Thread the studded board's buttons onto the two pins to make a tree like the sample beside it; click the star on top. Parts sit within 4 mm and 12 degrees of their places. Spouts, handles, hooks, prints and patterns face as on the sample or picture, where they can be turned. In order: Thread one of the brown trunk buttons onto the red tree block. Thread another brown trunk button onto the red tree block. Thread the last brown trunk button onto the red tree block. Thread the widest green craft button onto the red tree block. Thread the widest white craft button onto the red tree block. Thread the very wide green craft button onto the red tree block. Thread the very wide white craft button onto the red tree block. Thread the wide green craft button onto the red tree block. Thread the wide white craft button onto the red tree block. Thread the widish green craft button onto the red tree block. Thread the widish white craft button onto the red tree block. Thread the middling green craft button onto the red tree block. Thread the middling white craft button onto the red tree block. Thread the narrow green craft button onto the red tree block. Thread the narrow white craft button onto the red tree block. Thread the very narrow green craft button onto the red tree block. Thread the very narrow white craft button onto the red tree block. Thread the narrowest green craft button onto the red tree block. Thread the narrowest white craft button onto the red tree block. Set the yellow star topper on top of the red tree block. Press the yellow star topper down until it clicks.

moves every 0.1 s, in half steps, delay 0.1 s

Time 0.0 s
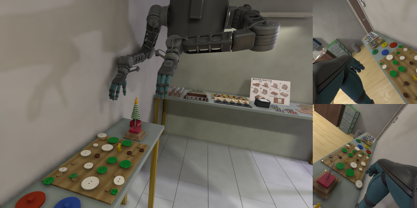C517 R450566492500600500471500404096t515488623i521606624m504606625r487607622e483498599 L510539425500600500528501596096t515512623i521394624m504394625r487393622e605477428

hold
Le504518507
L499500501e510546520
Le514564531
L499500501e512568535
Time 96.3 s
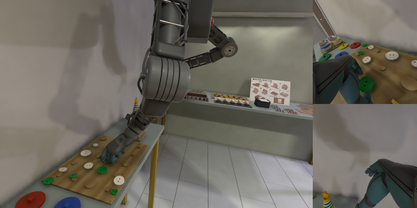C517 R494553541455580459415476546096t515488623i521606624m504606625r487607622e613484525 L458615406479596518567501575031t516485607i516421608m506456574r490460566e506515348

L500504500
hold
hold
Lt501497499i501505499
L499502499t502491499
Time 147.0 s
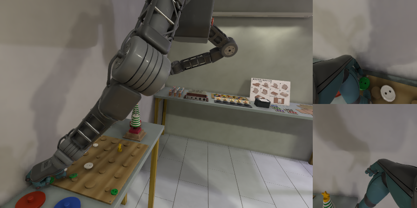C517 R494553541455580459415476546096t515488623i521606624m504606625r487607622e613484525 L409619374486594531592501540027t516482606i516424607m506456574r490460566e493508342

L500500500
hold
Lt501495500i501506500
L500502500t501489500i501512500
L500502497t501489500
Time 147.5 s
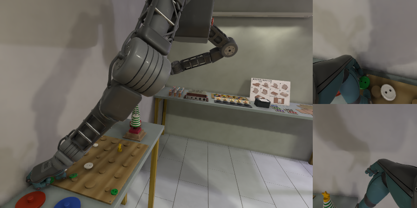C517 R494553541455580459415476546096t515488623i521606624m504606625r487607622e613484525 L409620374486594531592501540025t516481606i516425607m506456574r490460566e493508342

Lt500501500i500500499
Lt499498499i500502498m500500498r500500498
Lt499494497i501506496m500500497r500500497
L500500500t499493497i501508497m500500497r500500497
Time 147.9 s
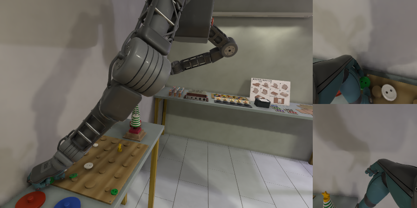C517 R494553541455580459415476546096t515488623i521606624m504606625r487607622e613484525 L409620373486594531592501540018t517477606i517431607m506456573r490460565e493508342

L500492500t500492498i501510497m500500497r500500497
L500482500i501509498m500500497r500500497
L500466500t500495499i501506499m500500497r500500497
L501458499t501496499i501505499m500500497r500499497
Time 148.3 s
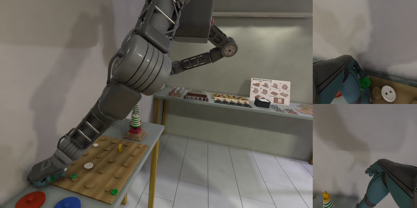C517 R494553541455580459415476546096t515488623i521606624m504606625r487607622e613484525 L409618374486594531592501540017t517476607i517431608m506456570r490460561e493507341

L500470500m500500497r500499497
Lt500496498m500500497
Lm500500497r500499498
L500500500
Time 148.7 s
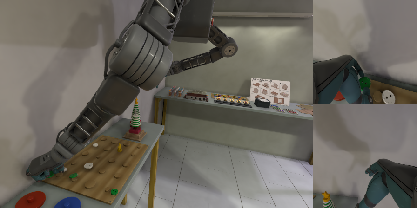C517 R494553541455580459415476546096t515488623i521606624m504606625r487607622e613484525 L409612374486594531592501540017t517476607i517431608m506456565r490459557e493503336

L501496499
L511474503m500499499r500499499
L526450511e504460462
L544432531500502497500
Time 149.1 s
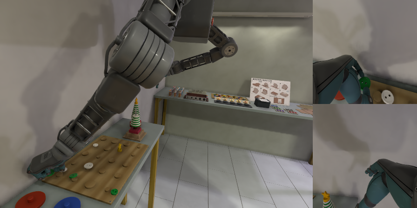C517 R494553541455580459415476546096t515488623i521606624m504606625r487607622e613484525 L409610374485594531592501540017t517476607i517431608m506456564r490458556e493502335

L559424554
L569426575t500495498i501506497
L572434583501502499500t500494498i501507497
L568444592501504499500t500493497e512496495
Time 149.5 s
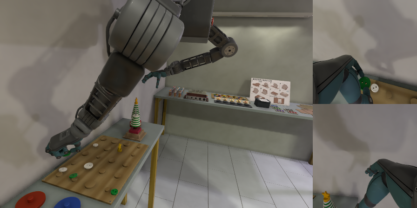C517 R494553541455580459415476546096t515488623i521606624m504606625r487607622e613484525 L421596384487594531592500539018t517476607i517431608m506455563r490457556e495492326

L570450596500504497500t500492497i501509496e512510505
L569456599t500490497i501510496e516524515
L571460600502502496500t500494497i501507497
L566464602502504496500t500496498i501504498
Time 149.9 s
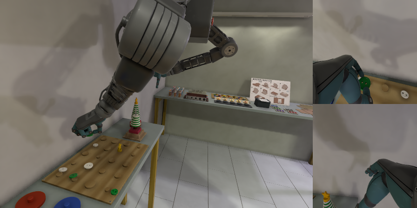C517 R494553541455580459415476546096t515488623i521606624m504606625r487607622e613484525 L435585403489594531593499538018t517476607i517431608m506455563r490457556e499494327

L568468603
L569470605500504497500e530556551
L569472605e528558558
L565474606501502499500e529558568
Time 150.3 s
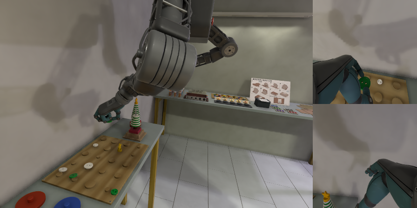C517 R494553541456580459415476546096t515488623i521606624m504606625r487607622e613484525 L452577426492595532593496535018t517476607i517431608m506455563r490457556e505504335

L568480606501502499500e533558576
L569482607502504496500e534554583
L569486607e533550588
L565492606e533544591
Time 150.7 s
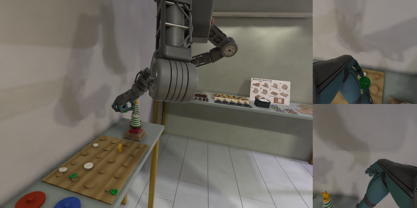C517 R494553541455580459415476546096t515488623i521606624m504606625r487607622e613484525 L466573448494594532594494534018t517476607i517431608m506455563r490457556e511516350

L561498598501502499500e530534588
L547504574e522522566
L530508546
L514508519
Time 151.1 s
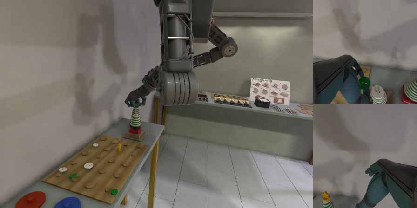C517 R494553541456580459415476546096t515488623i521606624m504606625r487607622e613484525 L477573466495594533594494533018t517476607i517431608m506455563r490457556e517523367

L505504506
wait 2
L500500500
hold
L497504508503502497500
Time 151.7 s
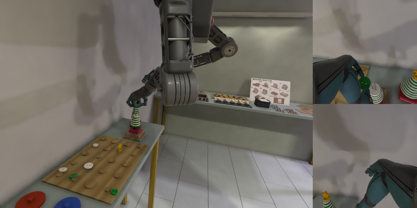C517 R494553541455580459415476546096t515488623i521606624m504606625r487607622e613484525 L478574467495594533594493533018t517476607i517431608m506455563r490457556e518524370

L490510525507506493500
L487512530509508492500
L490510522
L497510508
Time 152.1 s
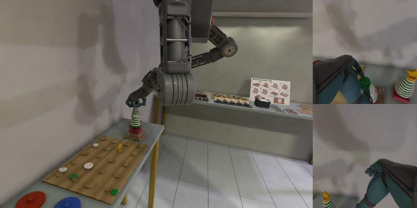C517 R494553541455580459415476546096t515488623i521606624m504606625r487607622e613484525 L477576472500593537595488529018t517476607i517431608m506455563r490457556e517524371

L499510501
L500508500
L499508499
L500508500
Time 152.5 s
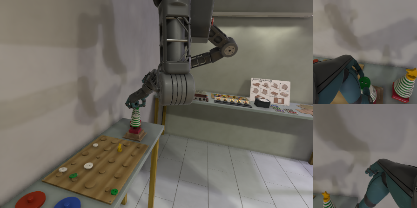C517 R494553541455580459415476546096t515488623i521606624m504606625r487607622e613484525 L476578473500593537595488529018t517476607i517431608m506455563r490457556e516524372

hold
hold
hold
L500520500
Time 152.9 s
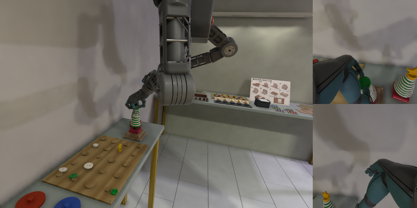C517 R494553541455580459415476546096t515488623i521606624m504606625r487607622e613484525 L476579472500593537595488529018t517476607i517431608m506455563r490457556e516525372

L501540499
L501548499
L500542500e491502505
L500526500
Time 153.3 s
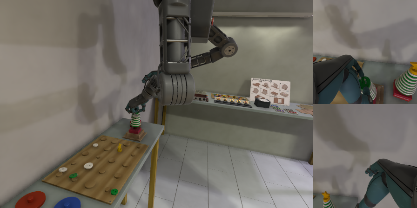C517 R494553541455580459415476546096t515488623i521606624m504606625r487607622e613484525 L476585472500593537595488529018t517476607i517431608m506455563r490457556e516525373

hold
hold
hold
Lt500497499i500504499
Lt500499500i500501500
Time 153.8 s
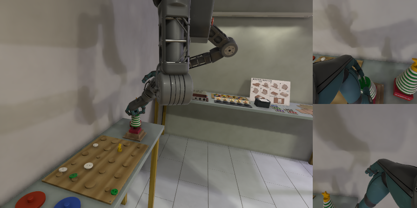C517 R494553541455580459415476546096t515488623i521606624m504606625r487607622e613484525 L476588472500593537595488529018t517476607i517431608m506455563r490457556e515525373

L500498500t500501500i500499500
Lt500504500i500497500
Lt499506500i499495500
Li499494500m500501505r500502504
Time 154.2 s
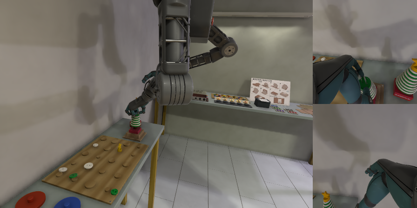C517 R494553541455580459415476546096t515488623i521606624m504606625r487607622e613484525 L476588472500593537595488529020t517477607i517430608m506455563r490457556e515525373

Lm500502507r500503506
Li500498500m500501507r500502508
L500498497m500500506
L502490485r500500504
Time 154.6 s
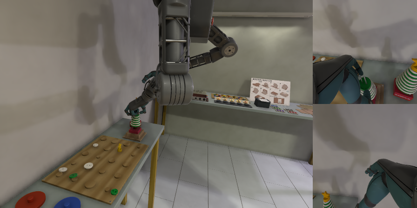C517 R494553541455580459415476546096t515488623i521606624m504606625r487607622e613484525 L476588472500593537595488529027t516482607i516424608m506457569r490460560e515525373

L501484465m500500503
L493486432499494501500
L481492404499486501500e504474429
L474504389497476503500e503472428
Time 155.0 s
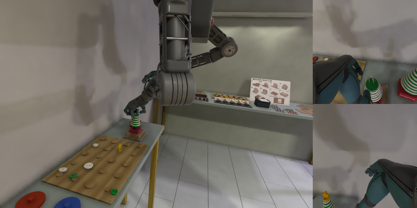C517 R494553541455580459415476546096t515488623i521606624m504606625r487607622e613484525 L476586465500593537595488530027t516482607i516424608m506457574r490460565e516523367

L465512389496470504500e504472438
L464520393496466504500
L463522396496464504500
L462528397496464504500
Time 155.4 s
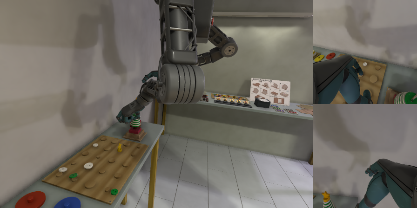C517 R494553541456580459415476546096t515488623i521606624m504606625r487607622e613484525 L469587443491594534587491548027t516482607i516424608m506457574r490460566e517517353

L459530400496462504500e503484476
L457532401494462505500e498488483
L457534404494462505500e499492487
L457538404494464503500e500496492
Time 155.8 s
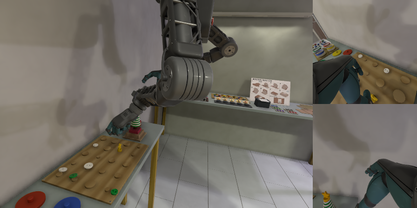C517 R494553541455580459415476546096t515488623i521606624m504606625r487607622e613484525 L460593422479594527572496570027t516482607i516424608m506457574r490460566e518513348

L455540404496466504500e495498494
L453544405496468504500e492498497
L453548411497472503500e487502501
L457546431499482501500e484506506
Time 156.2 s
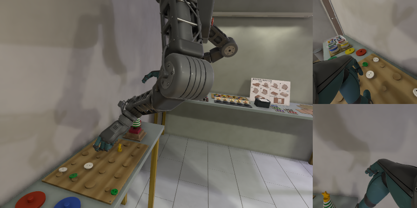C517 R494553541456580459415476546096t515488623i521606624m504606625r487607622e613484525 L451601401471594518553500585027t516482607i516424608m506457574r490460566e517512346

L469540456499490501500e485508508
L484524479
hold
L500500500
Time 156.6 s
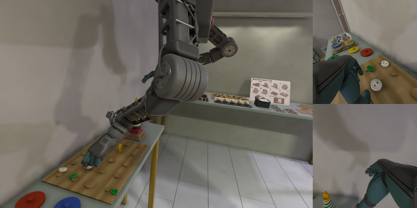C517 R494553541455580459415476546096t515488623i521606624m504606625r487607622e613484525 L444609391469594515545501590027t516482607i516424608m506457574r490460566e515514347

hold
L497500503
L484506509
L469514517
L466526519
